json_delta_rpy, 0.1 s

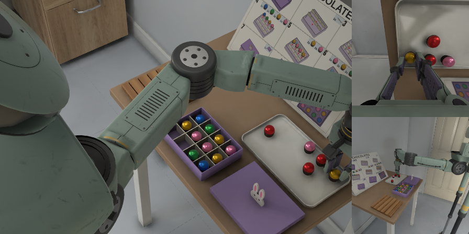R 811 -125 39, 0 0 -100, -1 100 0, 25. Base. Camera 99 -472 1054, 36 53 -76, 82 -57 0

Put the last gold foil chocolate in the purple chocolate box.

{"arm": {"position": {"x": -1.1, "y": 2.0, "z": 8.0}, "grip": 0.20}}
